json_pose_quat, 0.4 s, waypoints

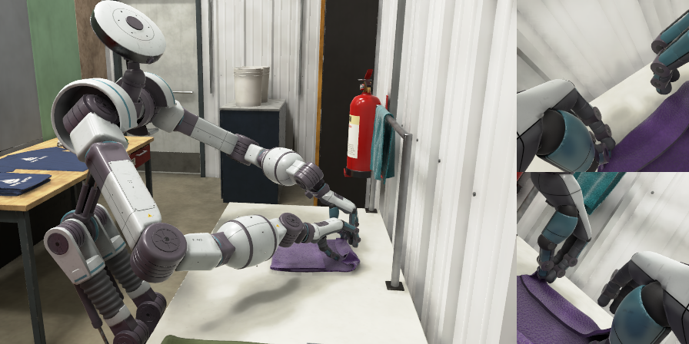R 817 -7 847, 52 30 -80, 69 41 60, 52, tips 22 22 153, 30 94 154, 5 95 154. L 823 138 841, 10 0 -99, -99 -2 -10, 0, tips 22 -56 151, 33 -65 154, 6 -65 152. Base. Camera 739 -1475 1502, -14 96 -26, 99 15 0
{"right": {"position": [0.817, -0.007, 0.847], "rotation": [0.158, 0.471, 0.824, 0.272], "gripper": 0.052, "thumb": [0.022, 0.022, 0.153], "index": [0.030, 0.094, 0.154], "middle": [0.005, 0.095, 0.154]}, "left": {"position": [0.823, 0.138, 0.841], "rotation": [0.037, -0.712, 0.700, -0.035], "gripper": 0.000, "thumb": [0.022, -0.056, 0.151], "index": [0.033, -0.065, 0.154], "middle": [0.006, -0.065, 0.152]}, "base": [0.000, 0.000, 0.000]}

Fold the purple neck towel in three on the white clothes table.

{"right": {"position": [0.846, -0.006, 0.846], "rotation": [0.140, 0.472, 0.834, 0.249], "gripper": 0.050, "thumb": [0.021, 0.023, 0.153], "middle": [0.006, 0.094, 0.154]}, "left": {"position": [0.823, 0.138, 0.840], "thumb": [0.026, -0.080, 0.139], "index": [0.029, -0.047, 0.145], "middle": [0.006, -0.057, 0.149]}}
